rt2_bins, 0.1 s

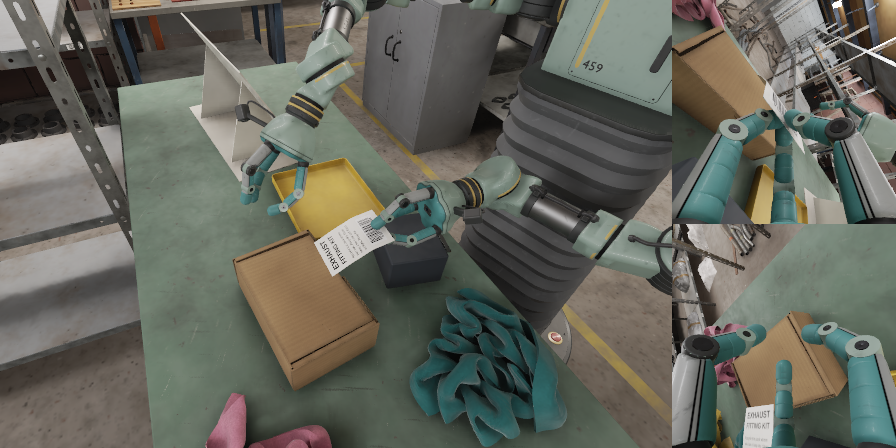R 730 -266 1026, 69 10 -71, -71 -10 -70, 40, tips 0 -28 147, 24 14 146, -24 14 146. L 611 -95 1017, 95 -30 -10, 10 -2 100, 0, tips 0 9 146, 6 -3 146, -6 -3 146. Base. Camera 961 183 1460, -48 -52 -71, -76 65 3

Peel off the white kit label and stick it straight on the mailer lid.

0 128 128 128 128 128 128 183 128 128 128 128 128 128 128 128 128 145 124 128 129 130 133 255 128 128 128 128 128 128 128 128 128 128 128 128
